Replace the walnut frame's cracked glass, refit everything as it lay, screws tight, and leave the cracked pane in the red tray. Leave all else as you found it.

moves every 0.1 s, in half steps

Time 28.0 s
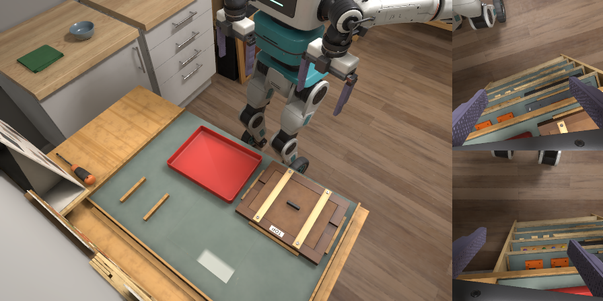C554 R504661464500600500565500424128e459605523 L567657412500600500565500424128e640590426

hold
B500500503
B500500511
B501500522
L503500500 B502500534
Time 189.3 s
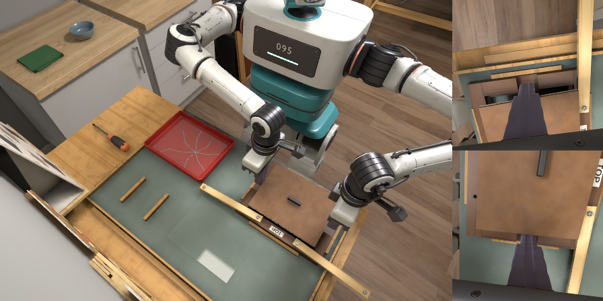C554 R521687359500600500441500419000e471608413 L568687325500600500442500419000e640614345

R510506497502500494500 L494508505504502501500
R510516497503500492500 L494516505507502497500
R510518497503500492500 L494518505507500497500
R508514499502500494500 L494516505507500500500
R508510499501500496500 L495512507
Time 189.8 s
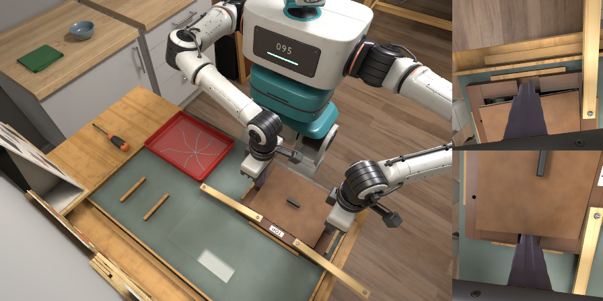C554 R521691359503600504441505419000e471611413 L568691326503600505442505419000e638614343

R510508497 L495510504
R508508496 L495508504
R506508495498500496500 L493506503
R505504493 L492504501
R503500490 L488502499
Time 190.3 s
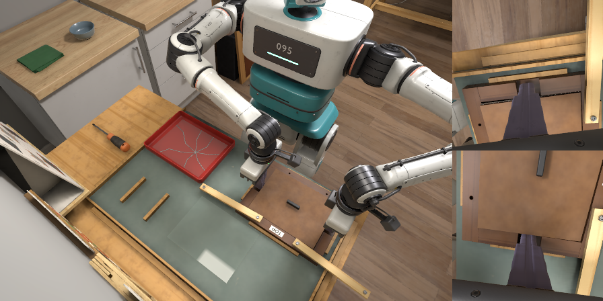C554 R521693359503600504441506419000e471613412 L568693325503600505442506419000e637615343

R501498488 L488500496
R503498490 L488498496500502503500
R504498491496500499500
R504500491493500500500 L492500501497500505500
R506502492493500500500 L492502501495500507500
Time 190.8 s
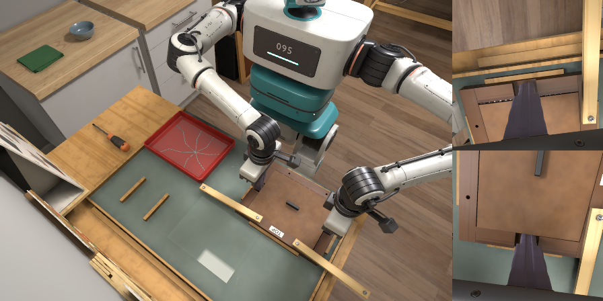C554 R521694358503600503441504419000e471613412 L567694324503600504441505419000e637615343

R506502492493502500500 L493502503498500506500
R506502495494500501500 L493502503498500506500
R506500495494500501500 L492502504498500506500
R508500496 L494500505
L495500507
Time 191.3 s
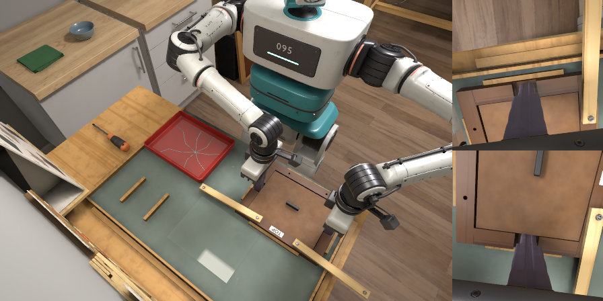C554 R521694358500600500441500420000e471612412 L567694324500600501441500419000e639616344

R506500499 L498500503
R502500501 L502500501
R498500503 L503500500
R495498504498500499500 L505498496
R496484502 L503484495
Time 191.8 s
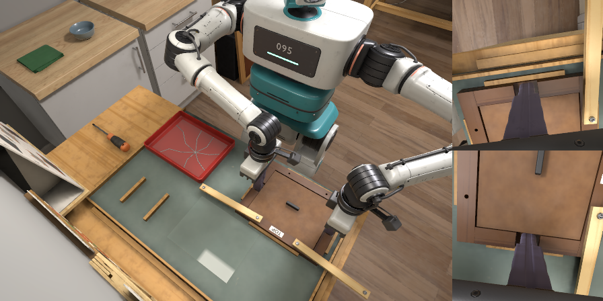C554 R520694359501600499441500419000e469612413 L568694324499600501441501419000e640616344

R499466502 L501466498
R500452503 L503452500
R499446504 L503446502e504482505
R499450504 L503450502e504482505
R500462503 L503460502e502486504
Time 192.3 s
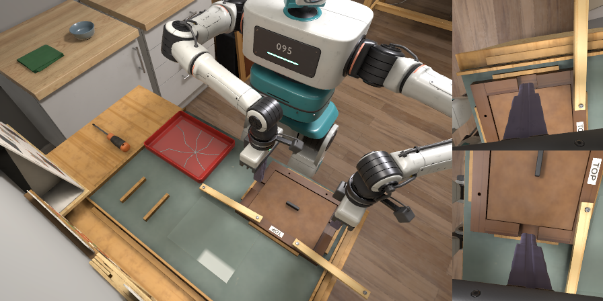C554 R520682360501600499441500419000e468606415 L569682324499600501441500419000e641613346

R500478500 L503478500e503494502
hold
R500500500
hold
R500504500 L500504500
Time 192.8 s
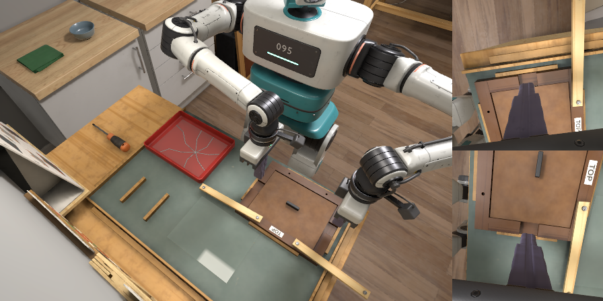C554 R520679360501600499441500419000e468604415 L569679324499600501441500419000e641612346

R501520498 L499522502
R500540497 L499540502499500502500
R500552497498498499500 L497550500
R501552498 L499550502502498501500
R501538498 L499538502
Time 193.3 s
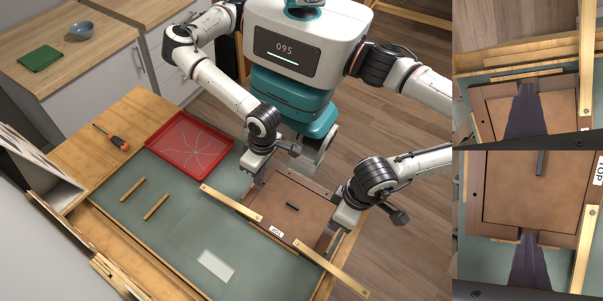C554 R520690359502600498441500419000e468610414 L569690325498600502442500419000e641615345

R501526498 L498526499
R500520500 L500520500
R499516502 L500518500
R500510500
hold
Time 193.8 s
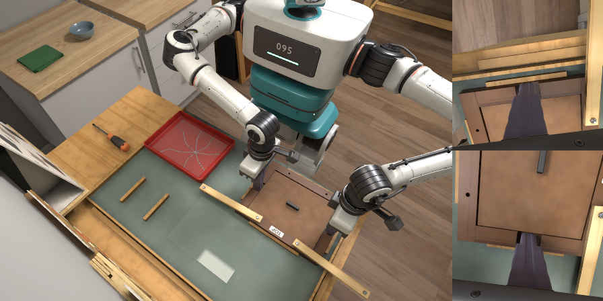C554 R520695359502600498441500419000e468612414 L569695325498600502442500419000e641616345

hold
R502504497 L497504500
R506504495 L495504504
R507504493500500497500 L491504506
R510502493 L491502506
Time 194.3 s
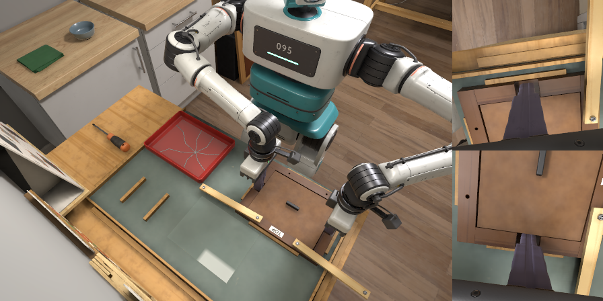C554 R521695359502600499441500419000e469612413 L568695325499600501442500419000e640616344

R509498494 L495498504
R508494496498500499500 L495494504
R508488496 L495488504
R507484497 L494484505
R507478497 L494478505
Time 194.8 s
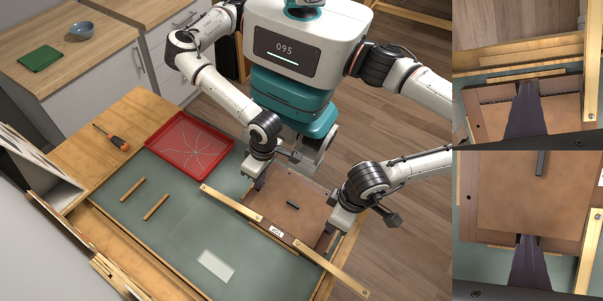C554 R521693359501600499441500419000e470612413 L568693325499600501442500419000e640616344

R508474496 L495474504
R508470496 L495470504
R507470497 L493470503
R507478497 L492480504e503488502
hold
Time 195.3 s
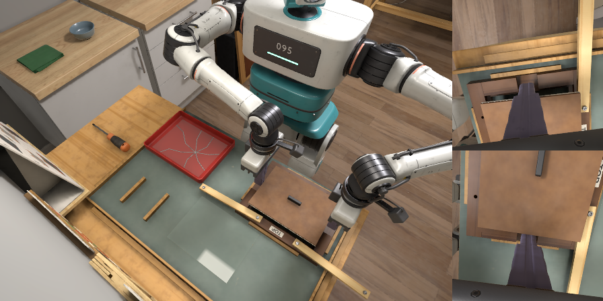C554 R521687359501600499441500419000e469608414 L568687325499600501442500419000e641614345

L495496504
R508498496
R503498495 L490498503
R489498492 L476498500
R471496489 L456498496
R450496484 L437496492
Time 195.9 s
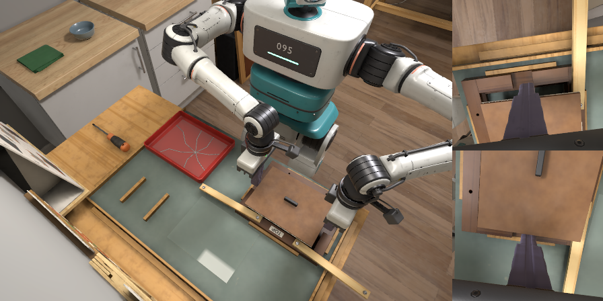C554 R517687358501600499441500419000e467609415 L564687324499600501442501419000e637613343

R437498482501500496500 L424496490503502502500
R431498480 L419496489
R429496479 L418496488503500502500
R428496481500500497500 L415496489e415486481
R428498481501500496500 L415498489502500501500
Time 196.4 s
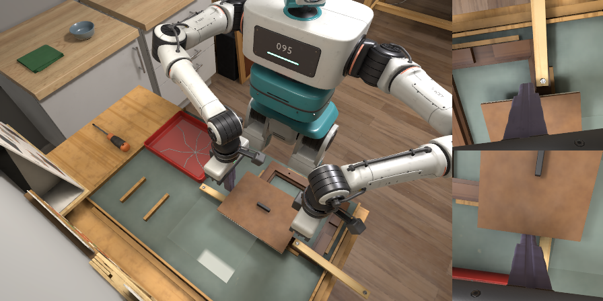C554 R497686353502600501441502419000e460611419 L544686320500600503442503419000e616609336

R428498481 L416496487
R429496479500498497500 L416496487503500502500
R432496481 L418496488
R436496484500500497500 L422496489
R449496486 L436496494500502503500
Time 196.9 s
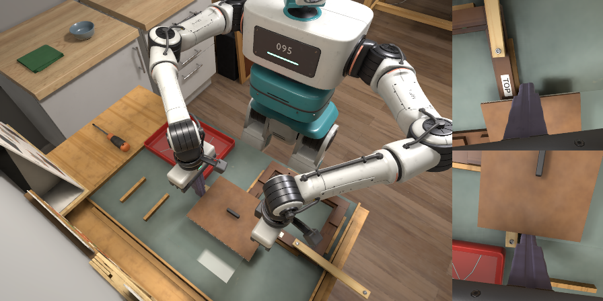C554 R476686349504600502442504419000e457614421 L523686315501600505442504418000e594610335

R465496487 L453496496
R484498491 L473496500
L488496504502500504500
hold
hold
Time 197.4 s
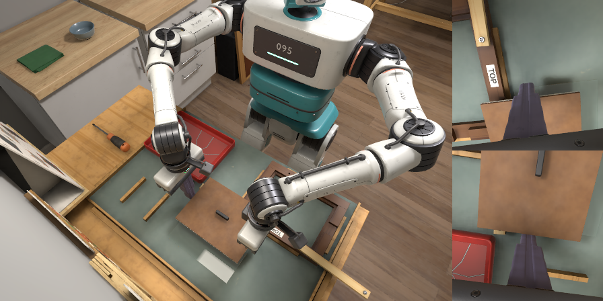C554 R471686348504600502442504419000e457614421 L518686314501600505442505419000e588611336

R495498479 L482500487e480500503
R482502463 L469502471e458504507
R477508457 L462506463
R480514459 L465514466
R490526473498500499500 L476526478500502503500
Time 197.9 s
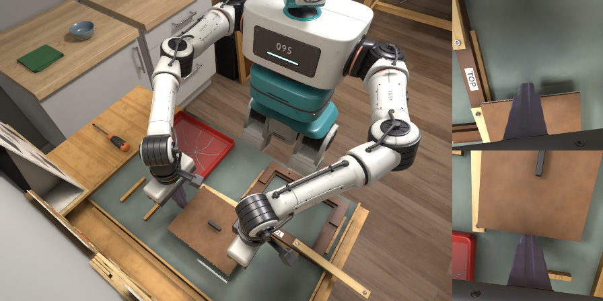C554 R465688340504600502441505419000e467618414 L512688306501600505442505419000e578614337

R500536486 L486534492
R503532492 L490528500
R503520495 L492520504
R505514496 L494514505
R507512497 L495510504
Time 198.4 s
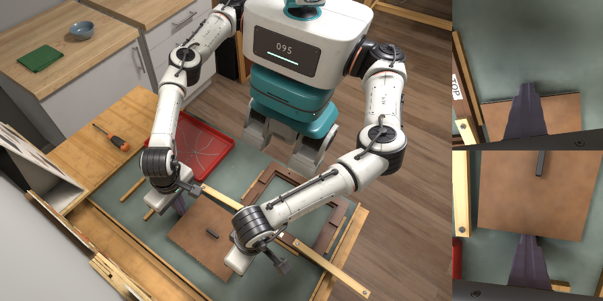C554 R464696339504600502441504419000e470623412 L511696305501600505442505419000e575618338

R504506498 L499504502
R500500500 L500500500
R496498502 L504500498
R492498504 L506500495
R495502504497500500500 L505500496497500500500
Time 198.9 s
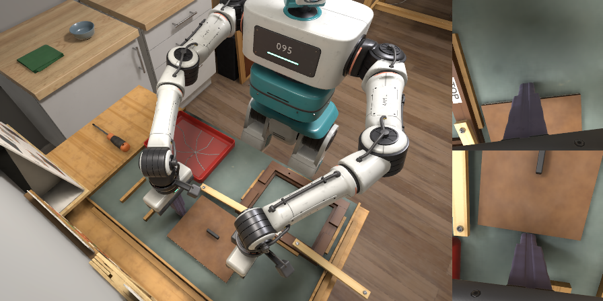C554 R463696339505600502441504419000e468623413 L512697304500600505441504419000e577619337

R499504502496500502500 L501502498496500502500
R500502500495500504500 L500502500495500504500
R500502500 L500504500495500504500
R500504500497500500500
hold
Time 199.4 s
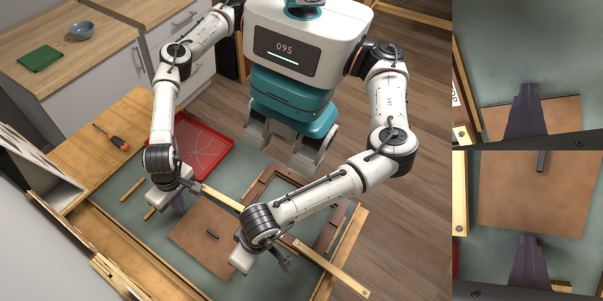C554 R463697340502600498441500419000e463622416 L512697304497600501441499419000e580618336

R500502500500500500500
hold
hold
R503502500 L499504502
R505502496 L495504504
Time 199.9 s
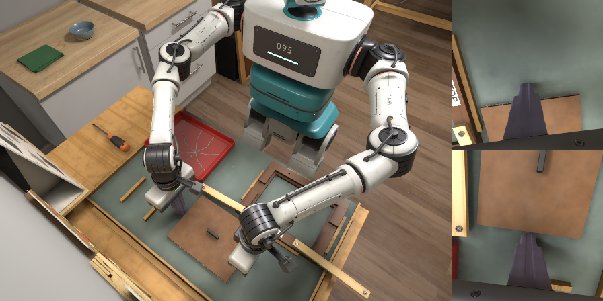C554 R464697340502600498441500419000e463622416 L512697304498600501441500419000e580618336

R506502495 L494504505
R506502495 L491504506
R506502495 L491504506
R508502496 L491502506
R506500495
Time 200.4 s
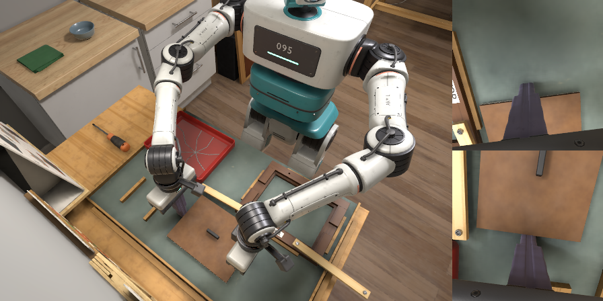C554 R464697339502600498441500419000e464622415 L511697305499600501442500419000e579618337

R506498495 L494498505
R506496495 L494496505
R508492496 L494492505e499488502
R508486496 L494486505
R508482496 L493482507
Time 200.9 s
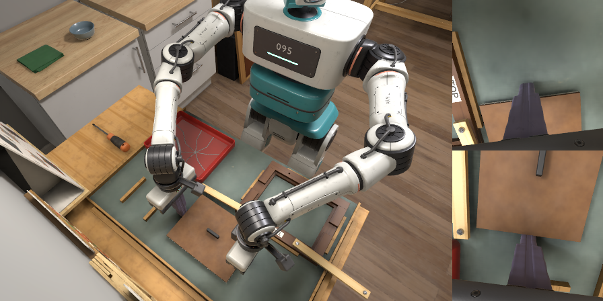C554 R464695339501600499441500419000e465622415 L511695305499600501441500419000e579617337

R506474495 L491474506
R508464496 L492464504
R508458496 L494458505
R508460496 L494460505
R508474496 L494474505
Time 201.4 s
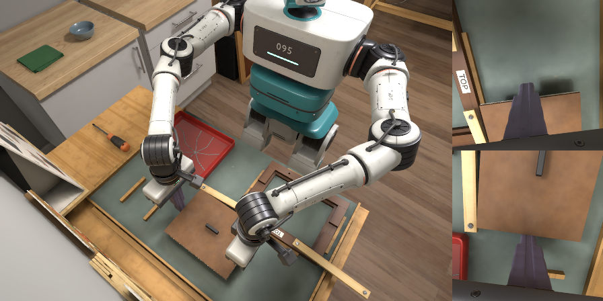C554 R464687339501600499441500419000e465618415 L511687305499600501442500419000e579613337

hold
hold
hold
R528496502 L514496512
R552496510 L538496522
R575496519e481476516 L561496528
